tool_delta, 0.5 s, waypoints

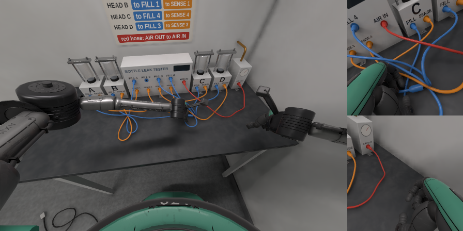R 325 401 284, -19 93 33, 87 0 49, 13, tips 17 27 107, 17 67 108, 6 43 75, -10 40 66, -21 39 59. L 64 498 396, 25 97 3, 13 0 -99, 9, tips 17 -30 107, 18 -64 108, 6 -43 74, -10 -40 66, -21 -39 59. Base. Head 0 47. Camera 1350, 0 78 63, 100 0 0

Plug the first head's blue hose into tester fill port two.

R500500500500500500501t500500500i499500500m501500500r500500500l500500499 L505500503498477508499t500500500i500501500m500500500r500500500l500500500 B500500500
